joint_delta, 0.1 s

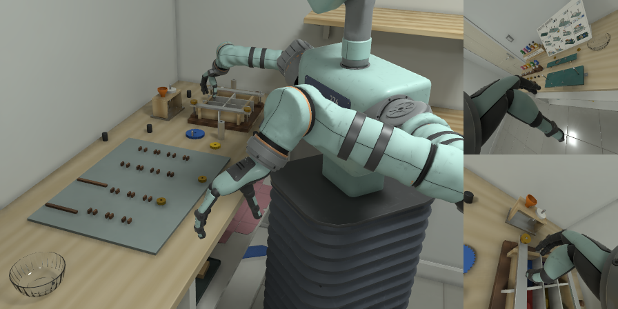R joints -50 50 54 96 68 -74 64, 76 -754 125, -1 0 -100, 23 -97 0, 39, tips 12 13 104, 20 65 105, 5 65 105. L joints 72 88 -44 113 108 -93 73, 483 315 361, 0 0 -100, -100 0 0, 81, tips 13 10 103, 18 -89 104, 3 -90 105. Torso joints 293. Base. Camera 754 893 828, -38 -79 -48, -91 42 2

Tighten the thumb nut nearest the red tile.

R497458528507543536347500t500499500i500500500m500500500 L498500500501498502500500 T501 B500500500
